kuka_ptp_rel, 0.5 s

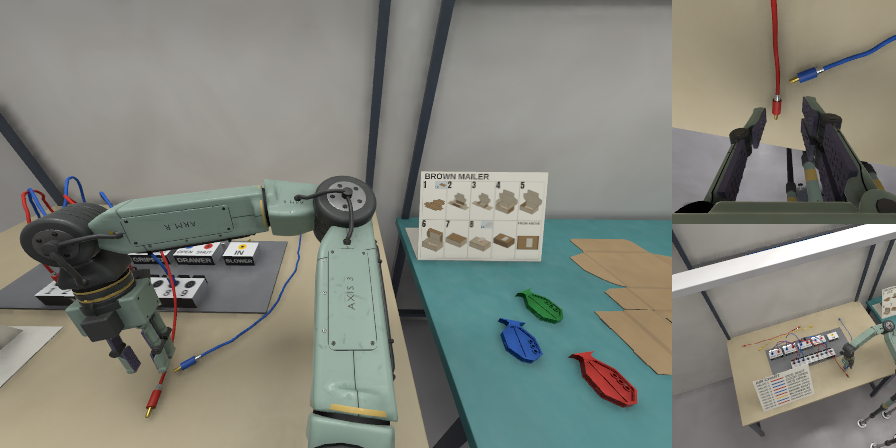R joints 6 110 -81 113 -58 90 93, 436 339 88, -18 -6 -98, 27 -96 1, 40. Torso joints 618. Base. Camera 244 3 515, 82 2 -57, 3 -100 0

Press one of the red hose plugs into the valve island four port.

PTP_REL {A1 -0.87, A2 -2.62, A3 -1.07, A4 2.63, A5 -2.47, A6 -1.69, A7 5.70}
SET_torso({t1 0.9})
